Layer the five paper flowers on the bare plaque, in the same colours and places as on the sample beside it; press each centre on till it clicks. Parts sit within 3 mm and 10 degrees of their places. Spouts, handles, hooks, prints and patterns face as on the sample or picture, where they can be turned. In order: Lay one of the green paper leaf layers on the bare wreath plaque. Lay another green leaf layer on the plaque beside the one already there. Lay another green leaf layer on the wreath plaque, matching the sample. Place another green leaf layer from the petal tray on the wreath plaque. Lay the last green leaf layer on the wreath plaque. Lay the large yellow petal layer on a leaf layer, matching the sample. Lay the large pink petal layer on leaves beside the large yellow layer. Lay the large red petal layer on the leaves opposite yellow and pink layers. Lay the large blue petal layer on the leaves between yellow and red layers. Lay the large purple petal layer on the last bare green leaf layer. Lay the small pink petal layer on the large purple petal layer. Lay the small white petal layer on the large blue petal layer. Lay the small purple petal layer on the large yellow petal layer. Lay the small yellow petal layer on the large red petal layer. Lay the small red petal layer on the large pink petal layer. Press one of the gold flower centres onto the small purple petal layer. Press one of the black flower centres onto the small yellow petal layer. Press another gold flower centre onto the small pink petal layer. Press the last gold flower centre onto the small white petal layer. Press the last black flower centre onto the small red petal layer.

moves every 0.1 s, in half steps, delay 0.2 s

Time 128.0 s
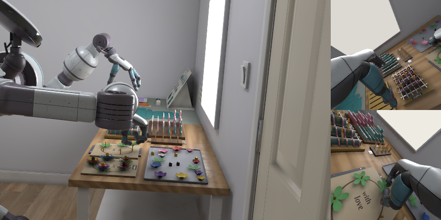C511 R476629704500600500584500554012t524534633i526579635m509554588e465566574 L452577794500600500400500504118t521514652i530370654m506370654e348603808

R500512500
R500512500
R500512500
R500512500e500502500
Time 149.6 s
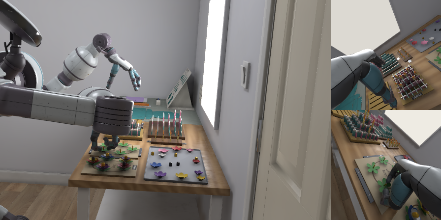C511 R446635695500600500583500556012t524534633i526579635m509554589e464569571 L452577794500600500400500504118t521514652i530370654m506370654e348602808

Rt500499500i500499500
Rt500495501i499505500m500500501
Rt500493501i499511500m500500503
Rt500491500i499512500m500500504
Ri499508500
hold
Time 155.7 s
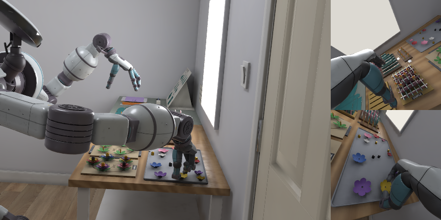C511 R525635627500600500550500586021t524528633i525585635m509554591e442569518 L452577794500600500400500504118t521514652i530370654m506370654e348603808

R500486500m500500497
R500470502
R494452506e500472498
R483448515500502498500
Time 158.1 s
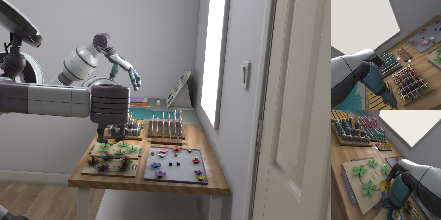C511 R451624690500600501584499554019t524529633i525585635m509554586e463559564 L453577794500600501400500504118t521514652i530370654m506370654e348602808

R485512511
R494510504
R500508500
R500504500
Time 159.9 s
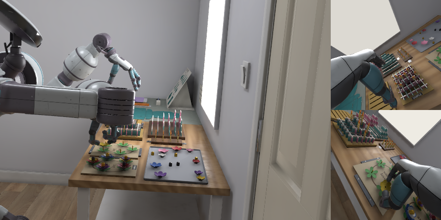C511 R444629696500600500588500548019t524529633i525585635m509554586e465563577 L452577794500600501400500504118t521514652i530370654m506370654e348603808

R500510500e500502500
R500512500e500506500
R500508500
hold
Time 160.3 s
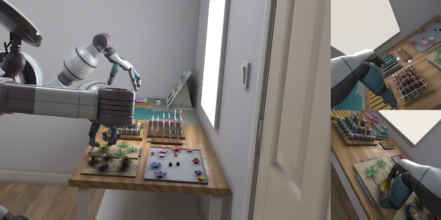C511 R444631696500600500588500548019t524529633i525585635m509554586e465564577 L452577794500600501400500504118t521514652i530370654m506370654e348602808

hold
R500500500
hold
Ri500499500
hold
Rt500499500i500501500
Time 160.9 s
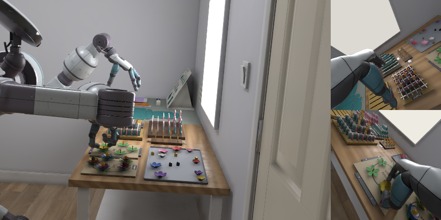C511 R444632696500600500588500548019t524529633i525585635m509554586e465564577 L452577794500600500400500504118t521514652i530370654m506370654e348602808

hold
Rt500498500i500502500
Rt500496500i499505500m500500503
Rt500495500i499506500m500500505
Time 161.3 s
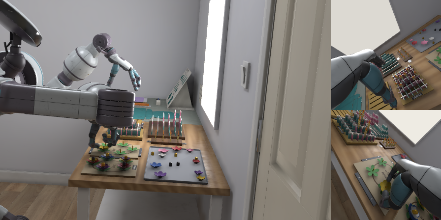C511 R444632696500600500588500548020t524529633i525585635m509554586e465564577 L452577794500600500400500504118t521514652i530370654m506370654e348602808

Rt500497500m500500505
Rm500500504
hold
hold
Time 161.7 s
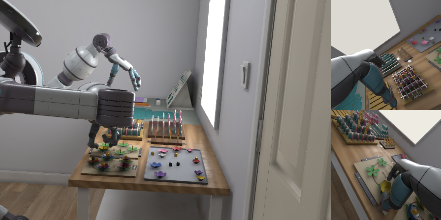C511 R444632696500600500588500548028t524524633i525591635m509554591e465564577 L452577794500600500400500504118t521514652i530370654m506370654e348602808

R500492500
R500484500
R508474502500502500500
R518472503500506500500
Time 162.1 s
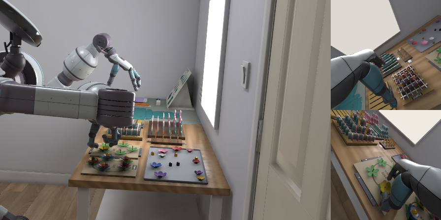C511 R444631696500600500588500548028t524524633i524592635m509554592e465564577 L452577794500600500400500504118t521514652i530370654m506370654e348602808

R546478509500516500500e502486504
R571486512500526500500e501490512
R591494516500534500500e503496516
R601496518500536500500e503500522
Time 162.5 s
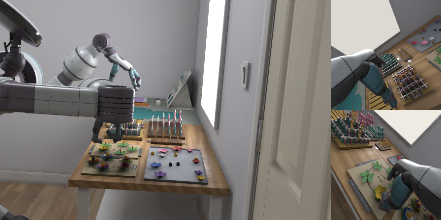C511 R450626697500600500591500541028t524524633i524592635m509554592e465562577 L452577794500600501400500504118t521514652i530370654m506370654e348602808

R605500521500538500500e502504530
R607500521500538498500e502502536
R605500519500538498500e502502538
R605500519500538498500e501504544
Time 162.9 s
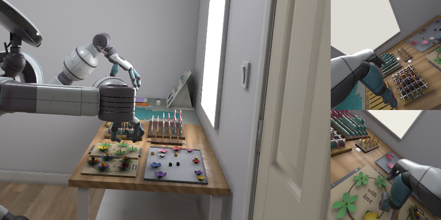C511 R470626701499600500599501517028t524524633i524592635m509554592e465562582 L453577794500600501400500504118t521514652i530370654m506370654e348602808

R607500519500540498500e499504548
R605502519500538498500e499506552
R595504518500534498500e499506552
R579510515500528498500e497510544
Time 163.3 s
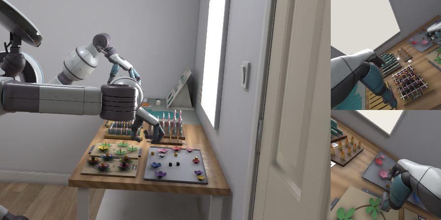C511 R492626704499600500599501490028t524524633i524592635m509554592e465562590 L453577794500600501400500504118t521514652i530370654m506370654e348602808

R557516512500520496500e498510538
R536520506500514496500
R516522503
R508516500
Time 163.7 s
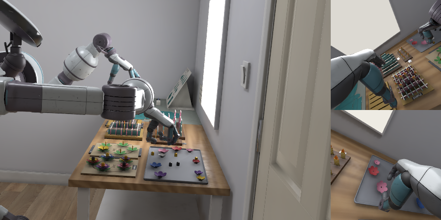C511 R506628707499600500596501472028t524524633i524592635m509554592e465564600 L453577794500600501400500504118t521514652i530370654m506370654e348602808

R502512500
R500508500
hold
hold
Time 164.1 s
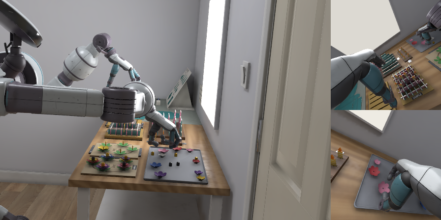C511 R508631707500600500595500470028t524524633i524592635m509554592e465566601 L452577794500600501400500504118t521514652i530370654m506370654e348603808

hold
R498504502
R498508502
R498516502
R500518502
R498516502
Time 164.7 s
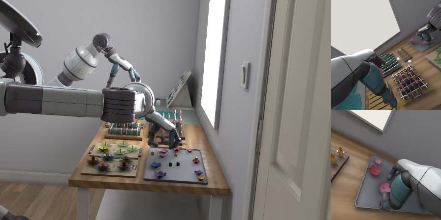C511 R508632707500600500596500470028t524524633i524592635m509554592e465567601 L452577794500600500400500504118t521514652i530370654m506370654e348603808

R500510500e498520500
R500506500
hold
hold
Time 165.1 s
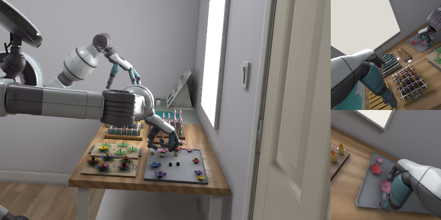C511 R508635708500600500596500470028t524524633i524592635m509554592e465570602 L452577794500600500400500504118t521514652i530370654m506370654e348603808

hold
hold
Rt500503500i500496500
Rt500505500i501495500
Ri501495500
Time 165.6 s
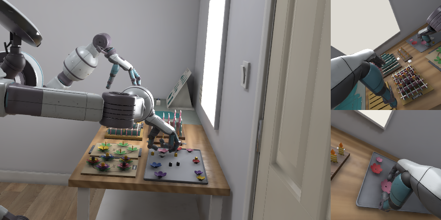C511 R508635708500600500596500470028t524524633i524592635m509554592e465571602 L452577794500600500400500504118t521514652i530370654m506370654e348602808

Rt500504500i501495500
Rt500501500
Ri500499499m500500499
Rm500500497
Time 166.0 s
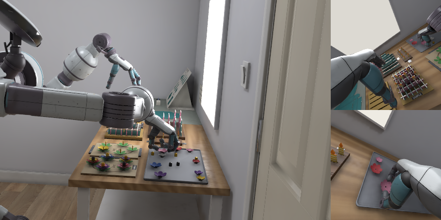C511 R508635708500600500596500470020t524529633i526586635m509554592e465571602 L452577794500600500400500504118t521514652i530370654m506370654e348602808

Rt500502499i500498499m500500496
R500492500m500500496
R500478500m500500497
R496460500500498500500i500498500m500500497
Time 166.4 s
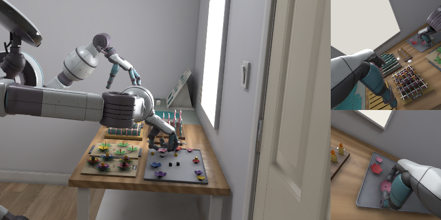C511 R508635708500600500596500470020t524529633i525585634m509554589e465571602 L452577794500600500400500504118t521514652i530370654m506370654e348602808

R488448501500496500500
R470450504500490500500e503470488
R443466507500480500500e503476482
R419484509500470500500e501486476
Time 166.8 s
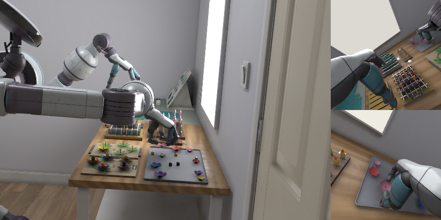C511 R506627708500600500596500472019t524530633i525585635m509554586e465568601 L453577794500600500400500504118t521514652i530370654m506370654e348602808

R403492512500464500500e501494476
R395498514500462502500e501496480
R393502513498460502500e501500486
R395500514500462502500e501498488
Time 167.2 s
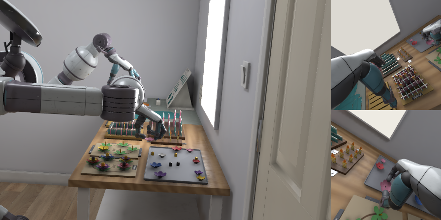C511 R489623710501600501600499493019t524530633i525585635m509554585e465564597 L452577794500600500400500504118t521514652i530370654m506370654e348602808

R395502516500462502500e500500494
R395502514500462502500e500500498
R395500516500460502500
R399502514500462502500e500502504
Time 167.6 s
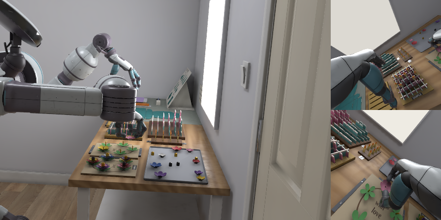C511 R468624713501600500598499520019t524530633i525585635m509554585e465564594 L452577794500600500400500504118t521514652i530370654m506370654e348603808

R411504513500468502500e500500508
R431506510500474502500e500502508
R453510507500482502500e500508506
R476512503500490502500e500508502
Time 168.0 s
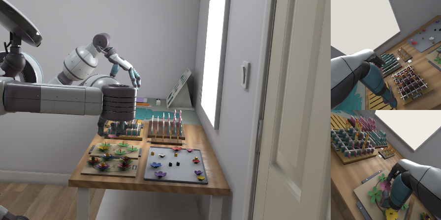C511 R449624716501600500590499543019t524530633i525585635m509554585e465563595 L452577794500600500400500504118t521514652i530370654m506370654e348602808

R490510501
R496508500
R498506500
R500504500
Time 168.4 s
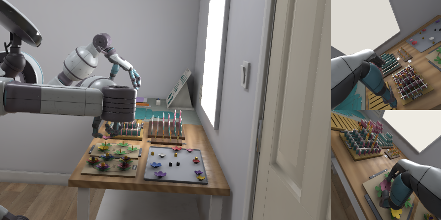C511 R444626716500600500587500549019t524530633i525585635m509554585e465565596 L453577794500600500400500504118t521514652i530370654m506370654e348602808

hold
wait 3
R500500500500502500500
R500502498
R500506500500502500500
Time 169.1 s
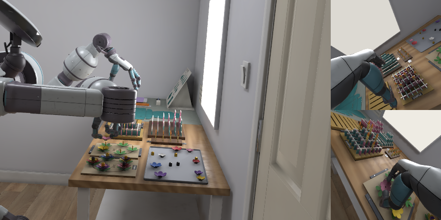C511 R444627716500600500587500549019t524530633i525585635m509554585e465565596 L452577794500600500400500504118t521514652i530370654m506370654e348602808

R500508500
R500510500
R500510500
R500510500
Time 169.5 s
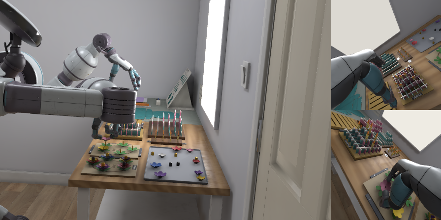C511 R444628716500600500588500548019t524530633i525585635m509554585e465566597 L452577794500600500400500504118t521514652i530370654m506370654e348602808

R500510500
R500512500
R500512500
R500510500
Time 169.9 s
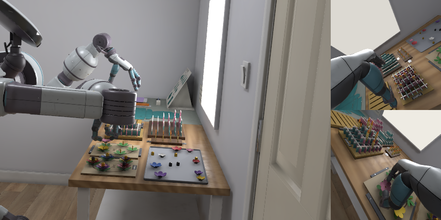C511 R444630716500600500588500548019t524530633i525585635m509554585e465567597 L452577794500600500400500504118t521514652i530370654m506370654e348602808

R500508500
hold
hold
hold
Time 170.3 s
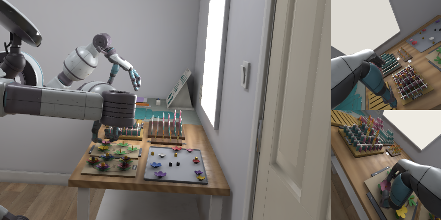C511 R444632716500600500588500548019t524530633i525585635m509554585e465569597 L452577794500600500400500504118t521514652i530370654m506370654e348602808

Ri500499500
Rt501500500i500499500
Rt500499500i500501500
hold
Rt500498500i500502500
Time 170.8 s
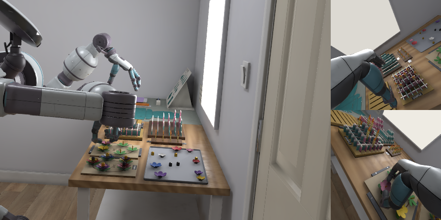C511 R444632716500600500588500548019t524530633i525585635m509554585e465569597 L452577794500600500400500504118t521514652i530370654m506370654e348602808

Rt500496500i500505500m500500503
Rt500495500i499506500m500500505
Rm500500506
hold
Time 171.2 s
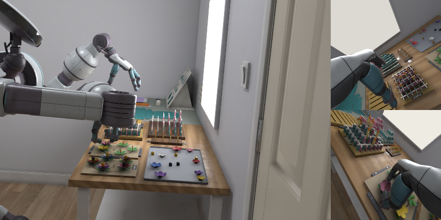C511 R444632716500600500588500548023t524527633i525588635m509554586e465569597 L452577794500600500400500504118t521514652i530370654m506370654e348602808

hold
R500496500m499500501
R500488500
R504478500e502482494
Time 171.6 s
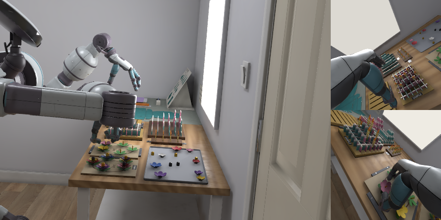C511 R444632716500600500588500548029t524524633i524592635m509554592e465569597 L452577794500600500400500504118t521514652i530370654m506370654e348602808

R512472501500498500500e503476490
R534474502500494500500e501480482
R562482504500488500500e502488466
R590490504500482500500e501492458
